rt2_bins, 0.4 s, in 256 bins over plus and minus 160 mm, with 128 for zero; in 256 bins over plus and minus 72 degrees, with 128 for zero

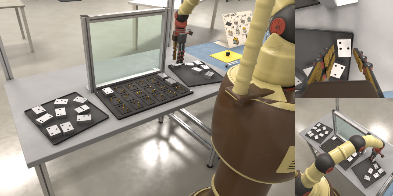R 757 37 67, 0 0 -100, 99 15 0, 52. Base. Camera -526 680 648, 80 -28 -54, -31 -95 4

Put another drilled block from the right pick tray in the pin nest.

0 129 129 125 128 128 128 154 128 128 128
